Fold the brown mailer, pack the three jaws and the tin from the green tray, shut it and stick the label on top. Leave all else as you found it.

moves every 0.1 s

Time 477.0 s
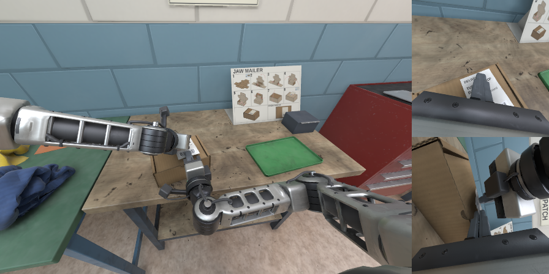C539 R480588333471510595496401510000e567584295 L474589352516564575598500479000e406521283 E487539

L499511500
R500500500 L499509499
R500500500500500500513
hold
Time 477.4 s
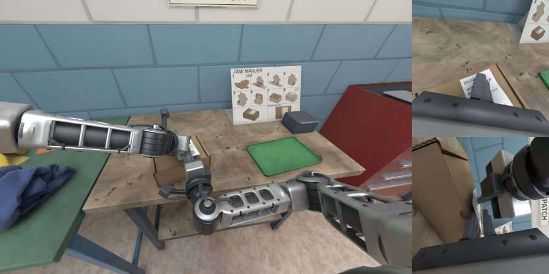C539 R480587333471510595496400509012e567584295 L474590353516563576598500479000e406523284 E487539

L499509499
hold
R501502498
R505501486
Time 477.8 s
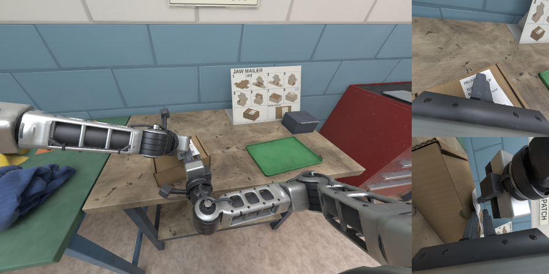C539 R481587333472510595496400509012e567584295 L474589353517562576598500479000e406523284 E487539

R511499474
R521494478
R529490493e528489499
R533489505
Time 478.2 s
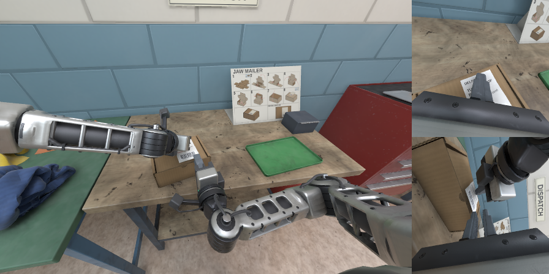C539 R489585325471510595496401510013e574584293 L474589353517562576598500479000e406523284 E487539

R534488511500500500540 L499509498
R534488513500500500540 L502509490e502500501
R534488513500500500539 L506509481e502500501
R534488513 L509510476e504500502
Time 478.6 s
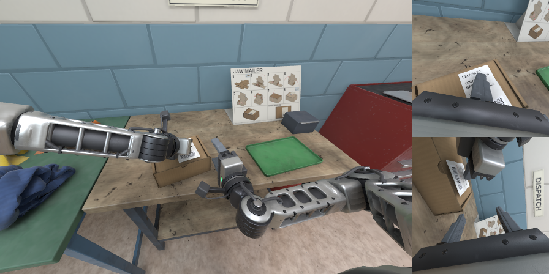C539 R505579330471510595496401510070e590574291 L476590348517562576598500479000e406523284 E487539

R532489512 L509510476e503503502
R520493507 L509510475e503504502
R507498503 L509511475e505504503
L509510476
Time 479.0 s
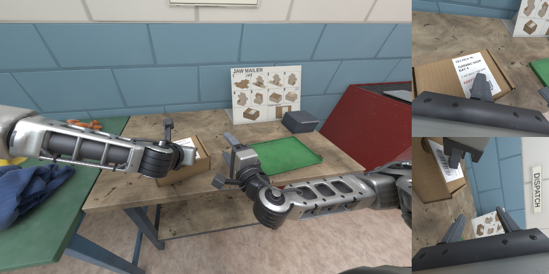C539 R512576333471510595496401510070e600566287 L480590338517562577598500479000e407523284 E487539

L507509479
L500509495
L493508513
L488508522
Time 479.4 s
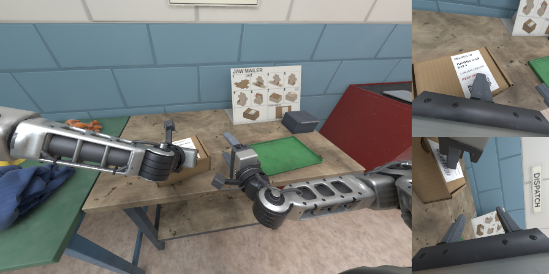C539 R512576333471510595496401510070e600566287 L480590339517562576598500479000e407524285 E487539

L487508523e499499499
L487508524e498499499
L488508524e500499500
L487508524
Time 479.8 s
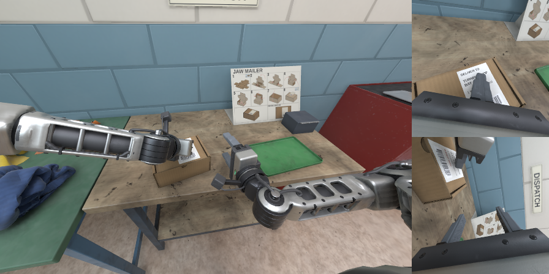C539 R512577333471510595496401510070e599566287 L476590348517563576598500479000e406523284 E487539

L488508522
L491508514
L495506504
L490493496
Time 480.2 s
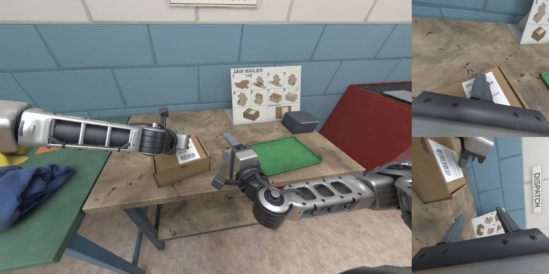C539 R512577333471510595496401510070e599566287 L473589354516563576598500479000e406523284 E487539

L482479492498500500540e484479486
L472472488499500500540e477475479
L464479483500500500540e470481473
L460485483500500500536
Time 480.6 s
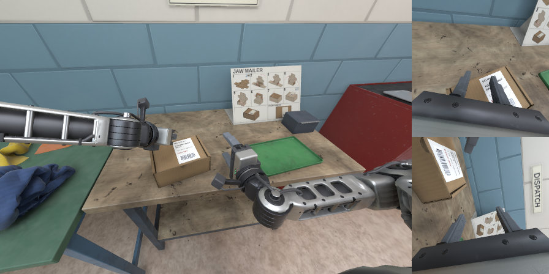C539 R512576333471510595496401510070e599566287 L460580348516564575598500479058e396514275 E487539

L459487483
L462486484
L467488485
L478492491
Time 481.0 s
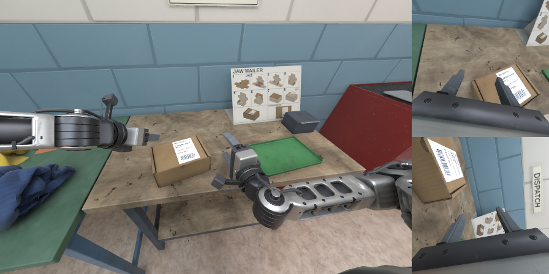C539 R512576333471510595496401510070e600566287 L445574342517564575598500479070e384511261 E487539

L489497496
L496499499e500496497
hold
L500500500
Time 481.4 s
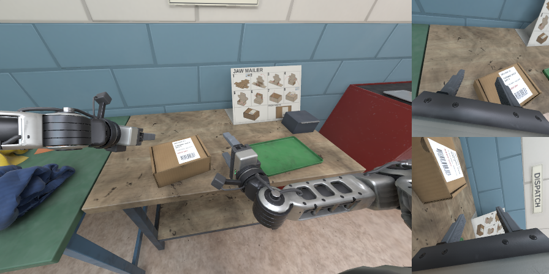C539 R512576333471511595496401510070e600566287 L443574341516564575598500479070e382510258 E487539

hold
hold
hold
hold
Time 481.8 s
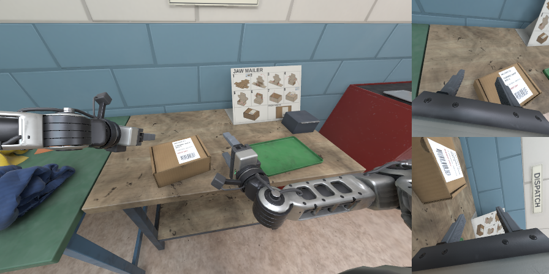C539 R512576333471510595496401510070e600566287 L443574341516564575598500479070e382510258 E487539

hold
hold
hold
hold
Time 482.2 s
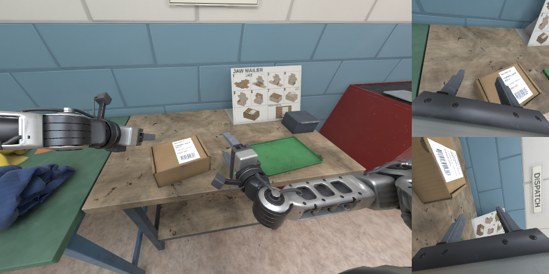C539 R512576333471510595496401510070e600566287 L443574341516564575598500479070e382510258 E487539

done
